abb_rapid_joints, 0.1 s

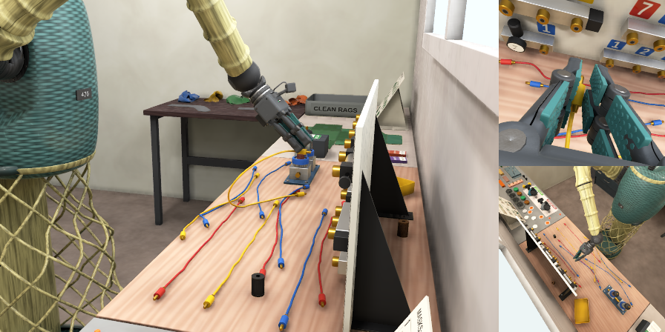R joints 124 -1 47 108 62 54 -58, 761 151 230, 70 0 -71, 0 -100 0, 13. Torso joints 711. Camera 1089 -1113 527, -34 90 -27, 94 35 0
MoveAbsJ [123.8,-0.9,46.6,107.7,61.9,54.3,-57.7], vmax, fine, tool0;
g_MoveTo 13.0;
Set_torso [711.0];

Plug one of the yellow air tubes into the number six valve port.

MoveAbsJ [119.9,-1.1,45.2,102.5,57.9,50.1,-61.1], vmax, fine, tool0;
g_MoveTo 0.5;
Set_torso [712.2];
